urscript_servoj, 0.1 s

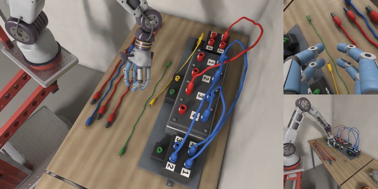R joints 64 25 111 -39 55 -109, 399 -493 131, -49 -16 -85, 23 92 -31, 24, tips 18 -20 147, 18 20 146, -18 20 147, -18 -20 147. Torso joints 361. Base. Camera 30 -827 852, 41 34 -85, 64 -77 1
servoj([1.1101, 0.4348, 1.9439, -0.6772, 0.9681, -1.9097])
rq_move(206)
set_thumb([0.018, -0.020, 0.147])
set_index([0.018, 0.020, 0.146])
set_middle([-0.018, 0.020, 0.147])
set_ring([-0.018, -0.020, 0.147])
set_torso([0.361])
set_base([0.000, 0.000, 0.0000])

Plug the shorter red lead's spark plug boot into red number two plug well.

servoj([1.0979, 0.4381, 2.0371, -0.8094, 0.9930, -1.9144])
set_index([0.018, 0.021, 0.146])
set_middle([-0.018, 0.021, 0.147])
set_base([0.000, 0.000, 0.0001])
